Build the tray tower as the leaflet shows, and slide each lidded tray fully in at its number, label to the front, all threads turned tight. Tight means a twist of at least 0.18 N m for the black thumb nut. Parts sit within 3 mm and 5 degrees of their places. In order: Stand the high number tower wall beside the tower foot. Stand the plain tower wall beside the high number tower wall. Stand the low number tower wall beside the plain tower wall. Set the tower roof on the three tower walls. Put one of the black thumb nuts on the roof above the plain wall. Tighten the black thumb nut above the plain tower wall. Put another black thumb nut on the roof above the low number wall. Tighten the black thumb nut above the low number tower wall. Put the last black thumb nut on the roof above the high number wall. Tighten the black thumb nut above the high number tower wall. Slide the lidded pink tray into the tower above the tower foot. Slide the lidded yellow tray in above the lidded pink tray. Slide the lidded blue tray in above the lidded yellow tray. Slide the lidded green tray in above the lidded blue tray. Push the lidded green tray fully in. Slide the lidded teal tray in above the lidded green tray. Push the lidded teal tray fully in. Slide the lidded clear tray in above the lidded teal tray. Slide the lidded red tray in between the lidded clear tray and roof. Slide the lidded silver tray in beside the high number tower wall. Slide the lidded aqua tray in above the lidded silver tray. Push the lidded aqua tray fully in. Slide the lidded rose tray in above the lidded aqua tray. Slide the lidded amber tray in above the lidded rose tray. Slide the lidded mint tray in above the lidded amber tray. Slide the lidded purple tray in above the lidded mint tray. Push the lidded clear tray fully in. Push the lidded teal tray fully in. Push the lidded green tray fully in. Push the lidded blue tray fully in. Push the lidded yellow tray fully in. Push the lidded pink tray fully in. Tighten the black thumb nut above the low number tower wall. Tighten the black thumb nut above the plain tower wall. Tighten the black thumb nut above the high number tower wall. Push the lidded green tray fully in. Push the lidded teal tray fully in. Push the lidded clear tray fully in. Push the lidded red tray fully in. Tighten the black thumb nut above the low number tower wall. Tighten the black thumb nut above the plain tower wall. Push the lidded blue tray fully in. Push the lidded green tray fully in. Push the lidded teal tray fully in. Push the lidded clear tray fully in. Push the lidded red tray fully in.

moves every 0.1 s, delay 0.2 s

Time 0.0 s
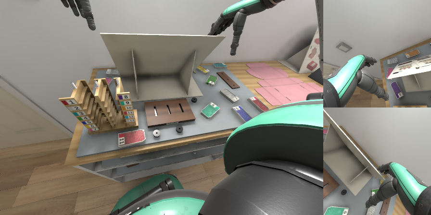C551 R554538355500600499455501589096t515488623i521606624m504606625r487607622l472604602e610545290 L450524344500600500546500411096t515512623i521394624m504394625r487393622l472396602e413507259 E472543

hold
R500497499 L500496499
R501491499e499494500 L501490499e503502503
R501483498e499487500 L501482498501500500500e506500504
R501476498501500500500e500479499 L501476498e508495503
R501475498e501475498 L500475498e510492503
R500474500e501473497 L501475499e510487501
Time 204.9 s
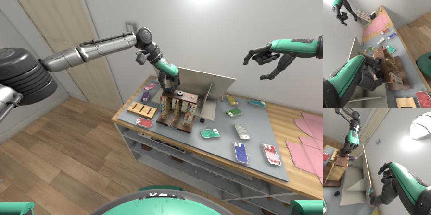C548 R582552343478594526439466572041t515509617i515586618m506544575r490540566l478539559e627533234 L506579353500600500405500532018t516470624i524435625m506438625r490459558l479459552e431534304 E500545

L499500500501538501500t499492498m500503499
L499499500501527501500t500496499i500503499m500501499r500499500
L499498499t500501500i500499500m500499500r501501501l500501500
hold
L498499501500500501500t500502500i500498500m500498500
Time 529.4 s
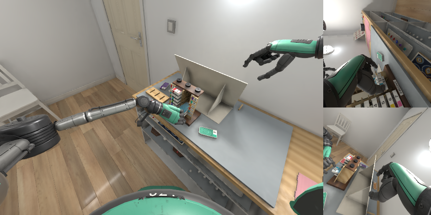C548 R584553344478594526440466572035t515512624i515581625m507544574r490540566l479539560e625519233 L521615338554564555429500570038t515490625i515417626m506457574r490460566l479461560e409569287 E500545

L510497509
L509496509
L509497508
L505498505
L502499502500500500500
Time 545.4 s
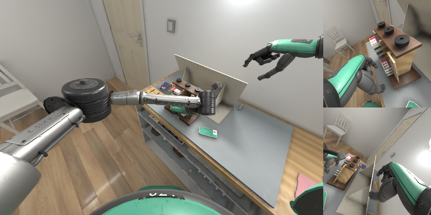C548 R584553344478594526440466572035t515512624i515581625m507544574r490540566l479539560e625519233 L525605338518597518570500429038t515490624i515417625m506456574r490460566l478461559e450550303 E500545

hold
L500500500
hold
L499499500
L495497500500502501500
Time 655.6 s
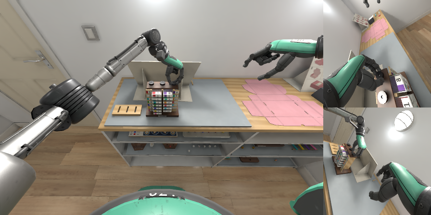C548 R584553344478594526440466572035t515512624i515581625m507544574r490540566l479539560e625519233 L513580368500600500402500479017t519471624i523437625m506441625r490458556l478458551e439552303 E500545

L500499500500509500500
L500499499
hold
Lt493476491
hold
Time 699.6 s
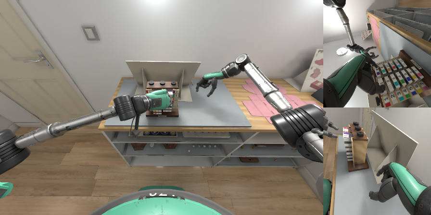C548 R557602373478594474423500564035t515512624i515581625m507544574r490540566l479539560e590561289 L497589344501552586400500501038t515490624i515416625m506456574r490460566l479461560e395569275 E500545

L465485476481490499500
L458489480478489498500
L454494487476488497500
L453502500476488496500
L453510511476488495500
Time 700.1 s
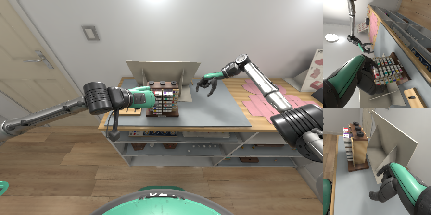C548 R557602373478594474423500564035t515512624i515581625m507544574r490540566l479539560e590561289 L479584332491576564401501485038t515490624i515416625m506456574r490460566l479461560e384559269 E500545

L456517522477488494500
L459521529478488493500
L463524534478488492500
L465525536478488491500
L468523539480489490500
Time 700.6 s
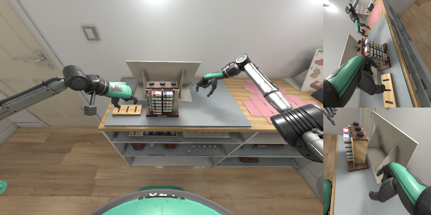C548 R557602373478594474423500564035t515512624i515581625m507544574r490540566l479539560e590561289 L455592340491596525407500463038t515490624i515416625m506456574r490460566l479461560e378552262 E500545

L471519542481489490500e520509528
L477513543482489490500
L483507543484489491500
L489502539487491492500
L494499533489493493500
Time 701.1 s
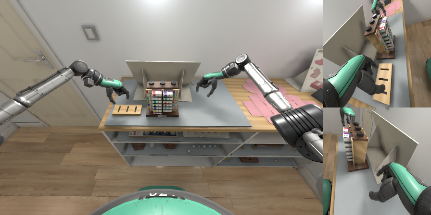C548 R557602373478594474423500564035t515512624i515581625m507544574r490540566l479539560e590561289 L441602360509599487416501445038t515490624i515416625m506456574r490460566l479461560e388557275 E500545

L497498523493494495500
L498498514496496497500
L498499506
hold
hold
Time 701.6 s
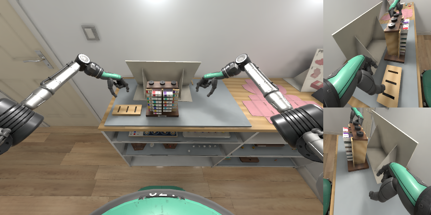C548 R557602373478594474423500564035t515512624i515581625m507544574r490540566l479539560e590561289 L439602373522594474423500437038t515490624i515416625m506456574r490460566l479461560e403556289 E500545

hold
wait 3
Lt500501500i500499500m500500501
Lt500505501i502493501m499499512
Lt500513501i505485501m499491532
Lt501518499i506484500m499462546
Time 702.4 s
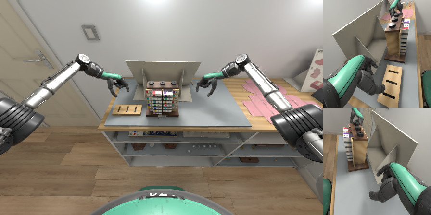C548 R557602373478594474423500564035t515512624i515581625m507544574r490540566l479539560e590561289 L439602373521594474423500437039t515490624i515416625m506456575r490460566l479461560e404556290 E500545

Lt501517498i506486498m501441537
Li504492498m501447518
Lt500505499m501474503
Lm501490500
hold
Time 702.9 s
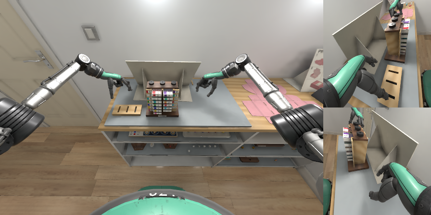C548 R557602373478594474423500564035t515512624i515581625m507544574r490540566l479539560e590561289 L439602373521594474423500437096t515512623i523394624m506397625r490460566l479461560e404556290 E500545

L501497500t500498501i500503501m500501500
L504492500501499501500t500490502i500507502m500507500r500500498l500500499
L510482499502497502500t500496501i500507501m500504500r500499500l500501500
L515472498503495503500t500494501i500505500m500504500l500501500
L520463498504493504500t500492500i500507500m500508500r500500501l500500501
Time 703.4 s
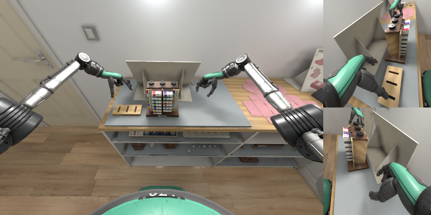C548 R557602373478594474423500564035t515512624i515581625m507544574r490540566l479539560e590561289 L440600373521595475423500436094t515508624i523399626m506399626r490460565l479461559e403556289 E500545

L525457498505492505500t500490500i500511500m500511500e489485496
L529455498506492505500i500511500m500511500e493482500
L531456497505492505500t499494499i500510500m500512500
L536461496505491505500t499491500i500510500m500512500
L540467496505491506500t500489500i500511500m500512500
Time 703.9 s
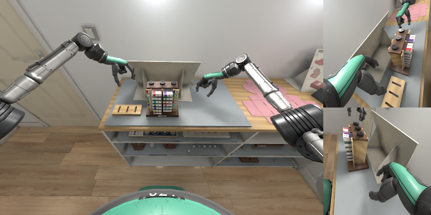C548 R557602373478594474423500564035t515512624i515581625m507544574r490540566l479539560e590561289 L453579373515598486433500426069t515496625i523413626m506411626r490460566l479461560e398550287 E500545

L544476494505492506500t500490500i500505500m500506500
L546487492504492506500t500491500i500505500m500505500
L542499491504492505500t500496499i500505499m500504499r500500499l500500499
L534510490504493505500t500500499i500503500m500502500r499500500
L523516491503494504500t500499500i500502500m500501500r499500500e507501504
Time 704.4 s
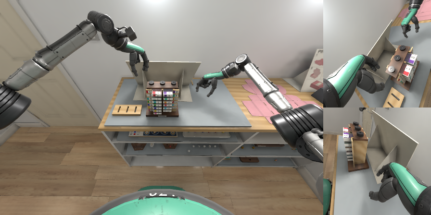C548 R557602373478594474423500564035t515512624i515581625m507544574r490540566l479539560e590561289 L475566370505600496445500416043t515483625i523424626m506425626r490460566l479461560e403543293 E500545

L512515493502496503500t501489499i500505499m500505499r500500499l501500499
L505509496t500499501i500499500m500500499r501500500l501500500
L501505498t500501500m500499500
L500501499t500504501r500500501
Lt500501500
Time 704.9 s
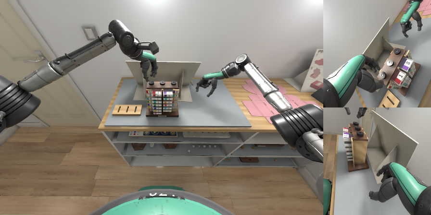C548 R557602373478594474423500564035t515512624i515581625m507544574r490540566l479539560e590561289 L484572367500600501452500412034t515478624i523428625m506428625r490460566l479461559e407544295 E500545

hold
L500502501t500498500i500502500m500501500
L500506504
L501511505t500499500
L501515504
L501515502
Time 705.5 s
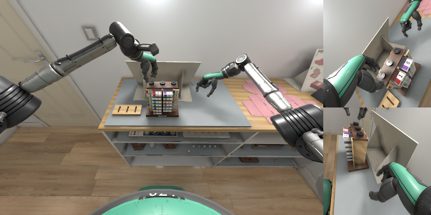C548 R557602373478594474423500564035t515512624i515581625m507544574r490540566l479539560e590561289 L484574368500600501452500412036t515479625i523428626m506427625r490460566l479461559e407545295 E500545

L500511501
L500506500
hold
hold
hold
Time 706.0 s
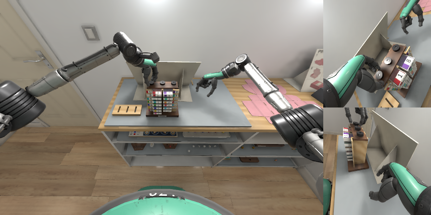C548 R557602373478594474423500564035t515512624i515581625m507544574r490540566l479539560e590561289 L484580369500600500452500412036t515479625i523428626m506427625r490460566l479461559e408547295 E500545

L500500500t500494500i500505500m500505500
L501501500
Li500506500m500505500
L501500500500501500500t500495500i500506500m500505500
L500500500500509500500t500495500i500506500m500505500
L500500500500518500500t500495500i500503500m500505500
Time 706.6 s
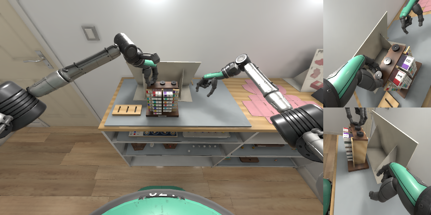C548 R557602373478594474423500564035t515512624i515581625m507544574r490540566l479539560e590561289 L484581369500600501452500412025t515473625i523434626m506433625r490460566l479461559e408548295 E500545

L499500500500523500500t500495498i500503499m500502499
L499500499500523500500t500485495i499508497m500506497r500500498l500500498
L500500499500521500500t500476491i498513495m499510495r500500497
L500499500500519500500t500474490i498514495m499512495l501500497
L500499500500512500500t499478492i498512496m500510496r500500497
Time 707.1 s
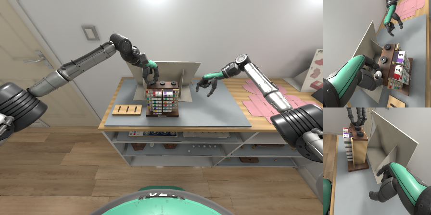C548 R557602373478594474423500564035t515512624i515581625m507544574r490540566l479539560e590561289 L484581369500600501425500434018t517470624i524437625m506436625r490460565l479461558e408548295 E500545

Lt498476491i498513496m500510496r500500497l501499497
Lt496476491r500500497
Lr500500497l500500498
Lr500500497l500500498
hold
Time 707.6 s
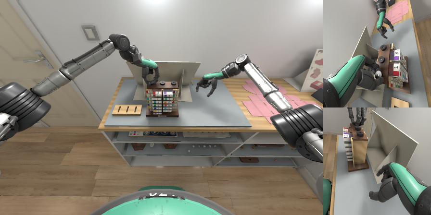C548 R557602373478594474423500564035t515512624i515581625m507544574r490540566l479539560e590561289 L484581369500600500417500445017t519469624i523437625m505437624r490460560l479460554e410549295 E500545

L500499500500512501500t495476491r500499498l500499498
L499499500500532501500
L499499500500535500500t493476491i499514495r499499498
L500499500500520499500
L500499499t488477490i499516494r500499499l500499499
